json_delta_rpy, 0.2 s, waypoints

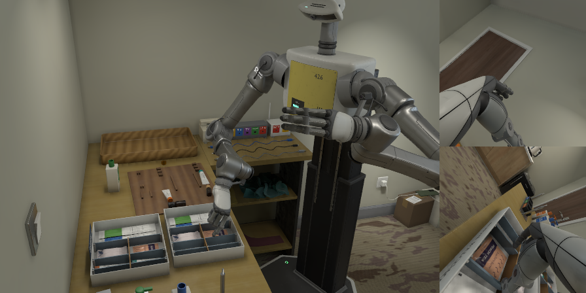R 540 -44 56, 37 -23 -90, 46 88 -4, 45, tips 12 8 133, 16 93 134, 7 47 80, -11 44 71. L 592 327 609, 54 -84 -2, -79 -50 -35, 104, tips 9 10 133, 25 -112 135, 7 -113 135, -11 -113 131. Base. Camera 1276 918 930, -56 -71 -41, -79 62 1

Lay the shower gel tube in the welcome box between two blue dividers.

{"right": {"position": {"x": -0.1, "y": 0.1, "z": 0.1}, "thumb": {"thumb_x": 0.1, "thumb_y": -0.3, "thumb_z": -0.3}, "index": {"index_x": 0.0, "index_y": -0.5, "index_z": -0.2}, "middle": {"middle_x": 0.0, "middle_y": 0.1, "middle_z": 0.3}, "ring": {"ring_x": 0.0, "ring_y": 0.2, "ring_z": -0.5}}, "left": {"position": {"x": -0.2, "y": -0.1, "z": 0.2}, "rotation": {"roll": 0.1, "pitch": 0.0, "yaw": 0.0}}}
